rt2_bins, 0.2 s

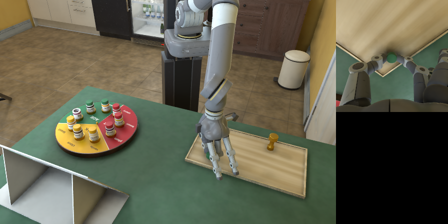R 677 -60 34, 4 1 -100, 98 20 5, 22, tips 0 -24 175, 30 121 160, 0 21 177, -30 117 164. Base. Camera 1351 -338 769, -78 14 -60, 18 98 -1

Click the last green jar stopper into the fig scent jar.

0 128 128 130 128 128 128 245 128 134 123 128 124 131 128 121 121 128 123 132 128 128 128
